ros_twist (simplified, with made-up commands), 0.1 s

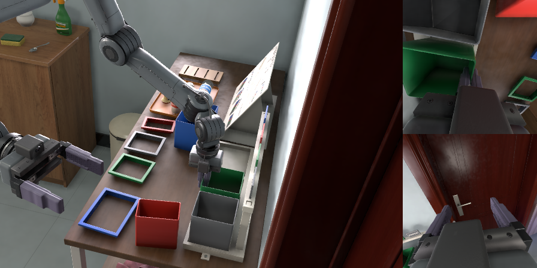R 438 -246 1286, 100 0 -4, 0 -100 0, 94. L 460 279 880, 1 0 -100, -97 -23 -1, 7. Base. Camera 815 -651 1797, -30 75 -59, 90 44 9

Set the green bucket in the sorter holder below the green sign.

right_twist: {linear: {x: 0.000, y: 0.000, z: 0.000}, angular: {x: 0.00, y: 0.00, z: 0.00}}
right_gripper: {position: 0.094}
left_twist: {linear: {x: 0.005, y: 0.003, z: -0.006}, angular: {x: 0.00, y: 0.00, z: 0.00}}
left_gripper: {position: 0.000}
cmd_vel: {linear: {x: 0.000, y: 0.000}, angular: {z: 0.00}}
